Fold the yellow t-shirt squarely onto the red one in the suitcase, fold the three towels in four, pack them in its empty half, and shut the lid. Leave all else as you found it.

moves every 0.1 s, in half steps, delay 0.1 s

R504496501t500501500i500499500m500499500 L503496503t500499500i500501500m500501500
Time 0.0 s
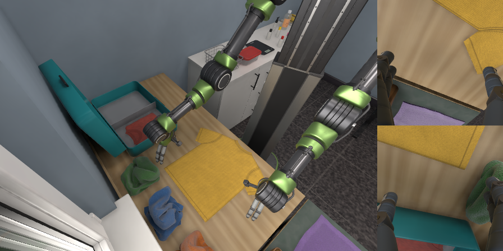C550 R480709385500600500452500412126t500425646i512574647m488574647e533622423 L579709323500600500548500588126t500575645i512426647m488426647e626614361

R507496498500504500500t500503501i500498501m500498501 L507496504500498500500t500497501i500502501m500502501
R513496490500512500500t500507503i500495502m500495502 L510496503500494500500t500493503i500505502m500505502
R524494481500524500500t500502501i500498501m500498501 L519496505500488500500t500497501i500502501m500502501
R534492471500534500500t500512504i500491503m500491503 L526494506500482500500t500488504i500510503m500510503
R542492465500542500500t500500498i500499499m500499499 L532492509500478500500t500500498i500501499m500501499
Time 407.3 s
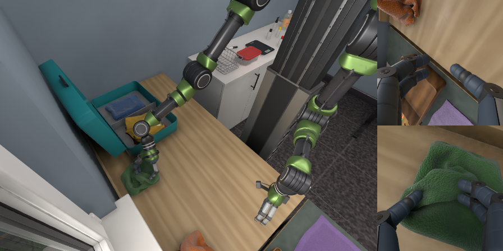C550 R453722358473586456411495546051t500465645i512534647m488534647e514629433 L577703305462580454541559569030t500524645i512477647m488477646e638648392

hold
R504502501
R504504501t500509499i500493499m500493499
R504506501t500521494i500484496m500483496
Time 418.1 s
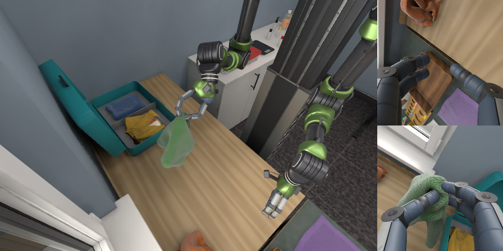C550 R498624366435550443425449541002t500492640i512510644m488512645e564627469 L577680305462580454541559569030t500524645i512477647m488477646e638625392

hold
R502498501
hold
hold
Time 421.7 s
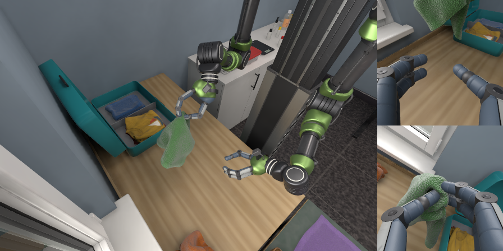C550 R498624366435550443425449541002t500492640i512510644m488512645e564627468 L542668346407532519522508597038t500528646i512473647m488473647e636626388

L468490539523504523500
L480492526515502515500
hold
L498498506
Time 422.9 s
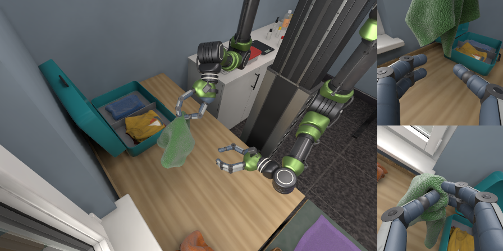C550 R498624366435550443425449541002t500492640i512510644m488512645e564627469 L537666351405520523523500597039t500528646i512473647m488473647e635626386

L489508516500472506500
L484510520500462508500
L479510523499454510500
L478510525499450510500
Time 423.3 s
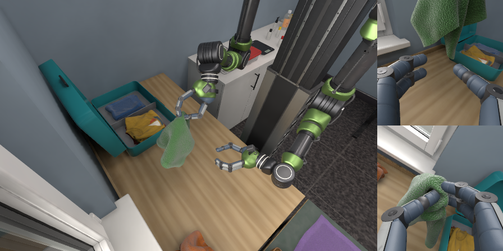C550 R498624366435550443425449541002t500492640i512510644m488512645e564627469 L535668353402517508508500600039t500528646i512473647m488473647e642625392

L477512523499450510500
L479512523499450510500
L477514521499450510500
L479514521499450510500
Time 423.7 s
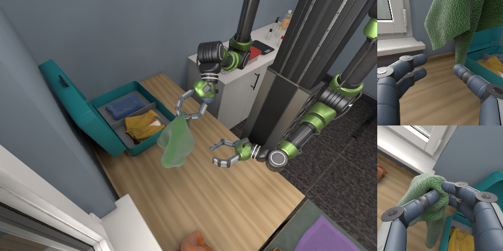C550 R498624366435550443425449541002t500492640i512510644m488512645e564627468 L531669356402511481481501598039t500528646i512473647m488473647e652623393

L482512520500456508500
L489512518499466504500
L494512513
hold
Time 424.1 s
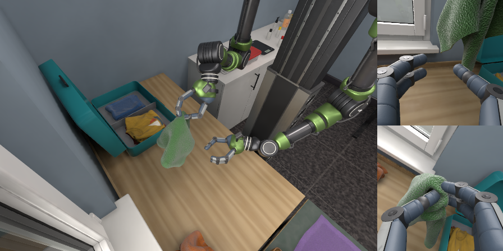C550 R498624366435550443425449541002t500492640i512510644m488512645e564627468 L528671358409507459459500591039t500528646i512473647m488473647e656622386

L499502504500496500500
hold
hold
hold
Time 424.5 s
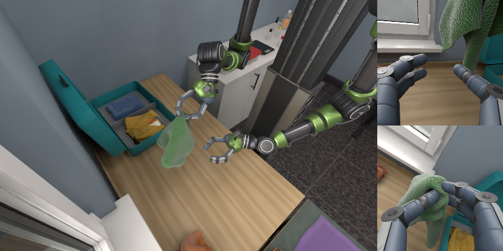C550 R498624366435550443425449541002t500492640i512510644m488512645e564627468 L528672358410507457457500590039t500528646i512473647m488473647e656623385

hold
L492502498497502503500
L481504495496502507500t500499500i500501500m500501500
L466506488494502513500
L458506486493502517500
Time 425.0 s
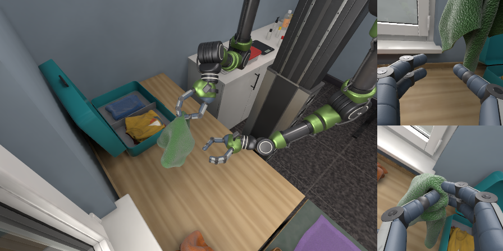C550 R498624366435550443425449541002t500492640i512510644m488512645e564627468 L525672357410503457457500591038t500528646i512473647m488473647e653624385

L452508484493504519500t500496499i500504499m500503499
L449510483490504520500t500498500i500502500m500502500
L447508483490504520500t500496499i500504499m500503499
L447504481491502518500t500500501i500501500m500501500
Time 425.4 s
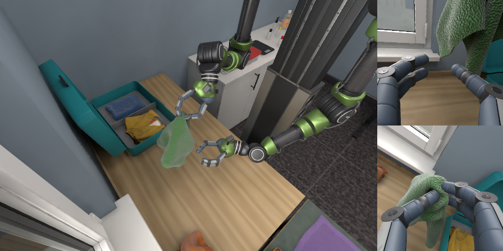C550 R498624366435550443425449541002t500492640i512510644m488512645e564627468 L517673355409492459459500591033t500525645i512476646m488475646e641626382

L449500481
L451498482t500501500m500499500
L457496484m500500501
L465496486
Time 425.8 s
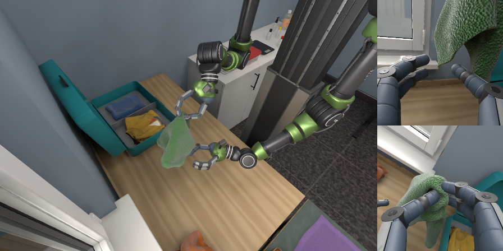C550 R498624366435550443425449541002t500492640i512510644m488512645e564627469 L509673352409486460460500591032t500525645i512476646m488475646e631627378

L477496491
hold
hold
hold
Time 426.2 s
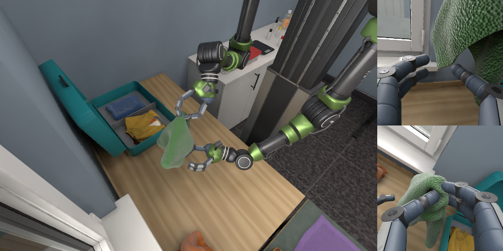C550 R498624366435550443425449541002t500492640i512510644m488512645e564627469 L506673350409486460460500591032t500525645i512476646m488476647e628627378

L502498501
hold
hold
hold
L498498499
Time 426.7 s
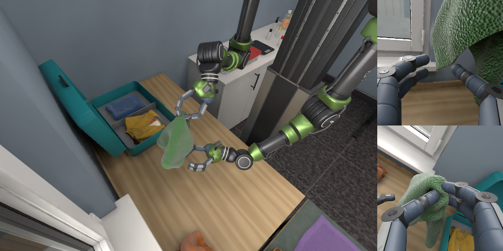C550 R498624366435550443425449541002t500492640i512510644m488512645e564627469 L506673350409486460460500591032t500525645i512476646m488476647e628627378

L492496498
L485496496
L479494494
L474492490
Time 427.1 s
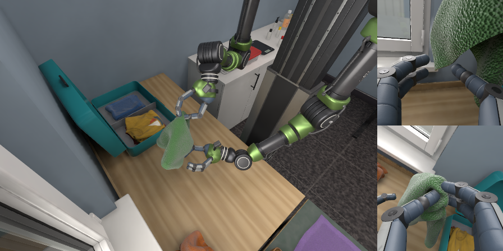C550 R498624366435550443425449541002t500492640i512510644m488512645e564627469 L504673350409486460460500591032t500525645i512476646m488476647e626627377

L474492490
L477492491
L483494495
L490496497
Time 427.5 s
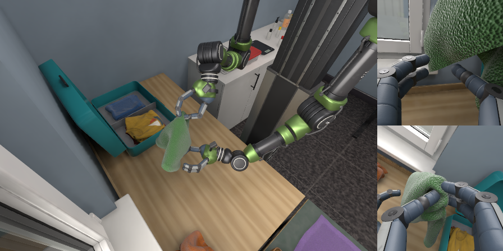C550 R498624366435550443425449541002t500492640i512510644m488512645e564627469 L500671348409486460460500591032t500525645i512476646m488476647e623627376

hold
hold
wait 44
L502498501500502500500
L502502501500504500500
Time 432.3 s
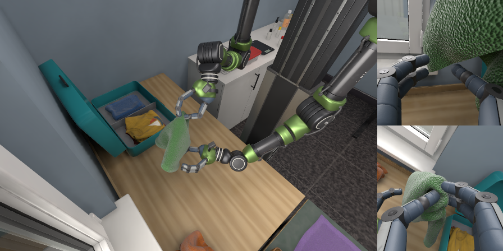C550 R498624366435550443425449541002t500492640i512510644m488512645e564627469 L499671348409486460460500591032t500525645i512476646m488476647e622627376

L502504499500508500500i500499500
L504510499501514498500
L505514497501520498500
L507518498501524498500
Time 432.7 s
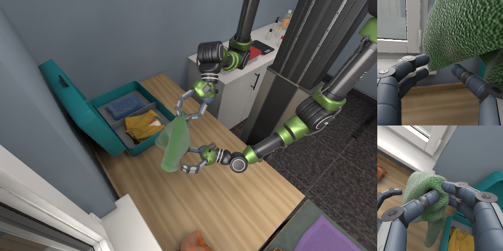C550 R498624366435550443425449541002t500492640i512510644m488512645e564627469 L499672348407487465464500593033t500525645i512476646m488476647e621626375

L507518498501526498500t500501500i500499500m500499499
L507518498501526498500
L505518497501526498500m500499500
L507518498501526498500
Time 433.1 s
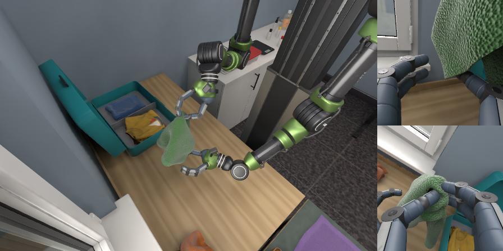C550 R498624366435550443425449541002t500492640i512510644m488512645e564627469 L500675347403488478477500597034t500526645i512475646m488475646e616626371

L505516497501524496500
L505514497501522496500
L504512499501516498500
hold
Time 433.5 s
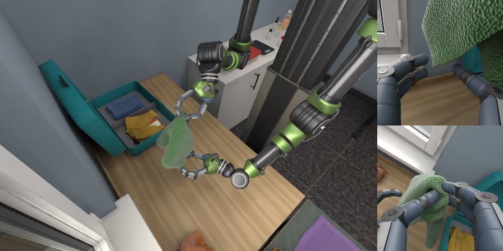C550 R498624366435550443425449541002t500492640i512510644m488512645e564627469 L500678347401489490490500600035t500526645i512475646m488474647e610624367

L504504501500506500500
hold
L502498501
hold
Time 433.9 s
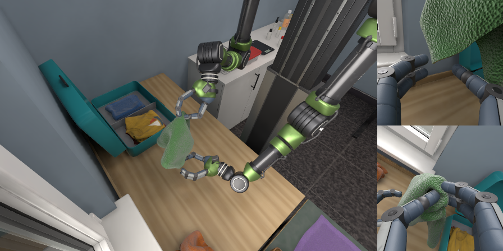C550 R498624366435550443425449541002t500492640i512510644m488512645e564627469 L501679347401489494494500600035t500526645i512475646m488474647e609624365

hold
hold
hold
hold
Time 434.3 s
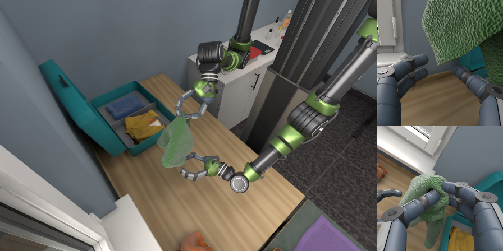C550 R498624366435550443425449541002t500492640i512510644m488512645e564627469 L501679347401489494494500600035t500526645i512475646m488474647e609624365

hold
hold
hold
hold
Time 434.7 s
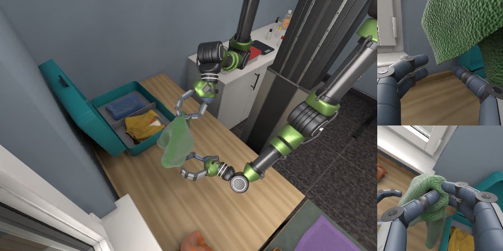C550 R498624366435550443425449541002t500492640i512510644m488512645e564627469 L501679347401489494494500600035t500526645i512475646m488474647e609624365

hold
hold
hold
hold
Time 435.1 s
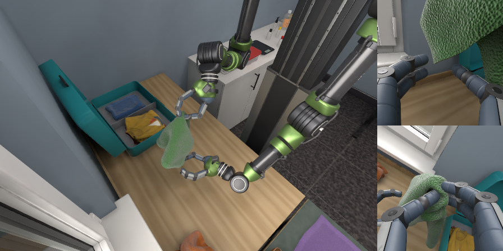C550 R498624366435550443425449541002t500492640i512510644m488512645e564627469 L501679347401489494494500600035t500526645i512475646m488474647e609624365

hold
hold
hold
hold
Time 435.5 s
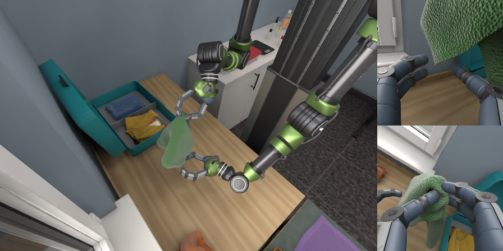C550 R498624366435550443425449541002t500492640i512510644m488512645e564627469 L501679347401489494494500600035t500526645i512475646m488474647e609624365

hold
hold
hold
hold
hold
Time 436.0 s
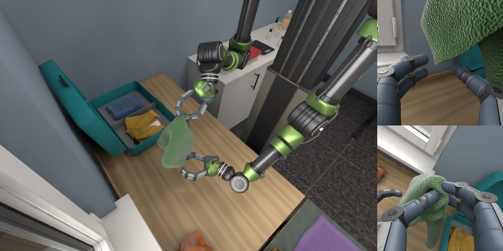C550 R498624366435550443425449541002t500492640i512510644m488512645e564627469 L501679347401489494494500600035t500526645i512475646m488474647e609624365

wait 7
L499494502
L498488501
L496480501
L496472501
L494466500
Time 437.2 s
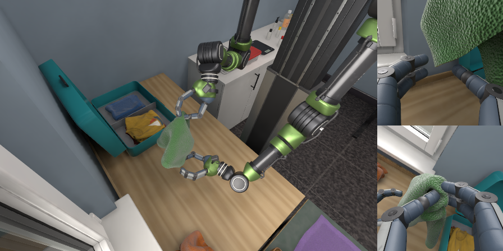C550 R498624366435550443425449541002t500492640i512510644m488512645e564627469 L500677347401489494494500600035t500526645i512475646m488474647e610624366

L496466501
L496470501
L496476501
hold
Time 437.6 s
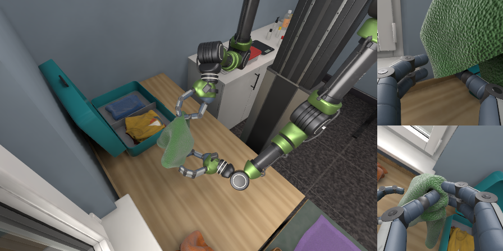C550 R498624366435550443425449541002t500492640i512510644m488512645e564627469 L499673347401490494494500600035t500526645i512475646m488474647e614625368

L500492500
hold
hold
hold
